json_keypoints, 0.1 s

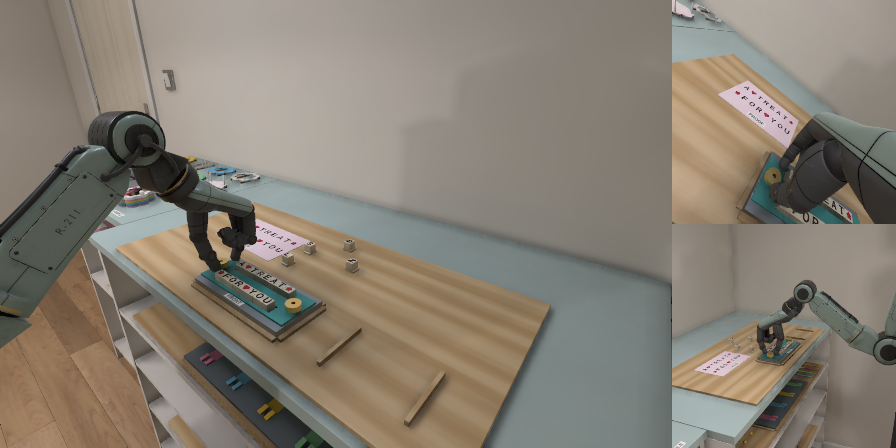R 300 427 913, 0 0 -100, 57 82 0, 13, tips 19 33 149, 21 76 150, 7 53 90, -13 48 79. Base. Camera 558 -117 1220, -9 91 -40, 100 10 -1
{"arm": {"points": [299.9, 427.4, 1032.5, 290.6, 414.0, 912.5, 309.2, 440.6, 912.5], "thumb": [18.5, 32.7, 149.1], "index": [20.6, 76.1, 150.2], "middle": [7.5, 52.6, 89.6], "ring": [-13.4, 48.2, 79.4]}, "base": [0.0, 0.0, 0.000]}

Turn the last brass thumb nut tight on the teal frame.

{"arm": {"points": [289.0, 438.8, 1031.6, 283.6, 430.5, 911.6, 295.1, 446.9, 911.6], "thumb": [19.7, 35.7, 148.6], "index": [20.1, 75.4, 150.0], "middle": [7.4, 52.6, 89.7], "ring": [-13.4, 48.2, 79.5]}}
